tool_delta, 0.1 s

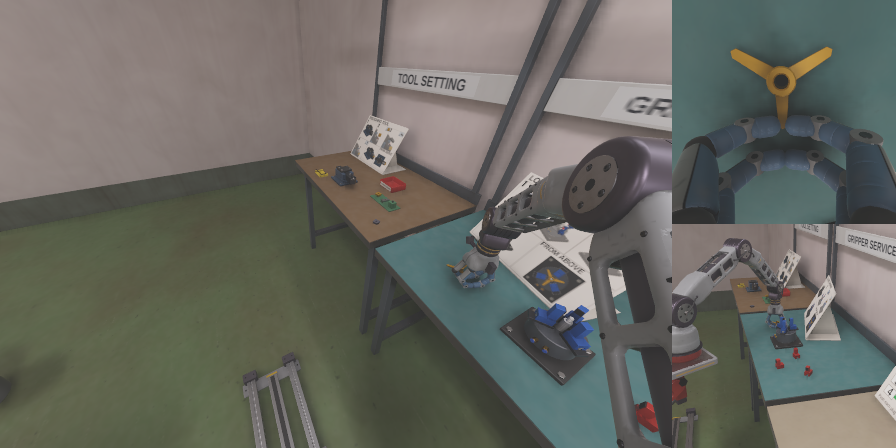R 444 610 483, -1 100 0, 100 1 5, 4, tips 18 -10 130, 18 9 130, -18 7 129, -18 -6 130. Base. Camera 609, 0 60 80, 100 0 0

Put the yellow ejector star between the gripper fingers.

R499500488500500501496t500503499i500495497m500497498r500504498 B500500500
